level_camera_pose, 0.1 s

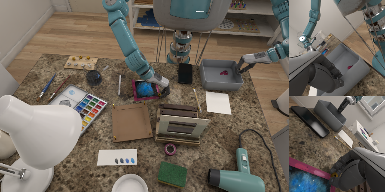R 72 657 510, 0 100 -6, 98 -2 -20, 7, tips 14 35 124, 24 56 125, 6 59 126. L 475 612 617, -18 98 3, 98 18 -11, 0, tips 15 -39 124, 21 -51 126, 3 -52 125. Base. Camera 672, 0 80 60, 100 0 0
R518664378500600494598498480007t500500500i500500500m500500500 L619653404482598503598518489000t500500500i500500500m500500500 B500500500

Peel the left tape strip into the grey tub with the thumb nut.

R517665380500600495598499480000t503516494i498493497m500491496 Lt502475489i499519491m501506497
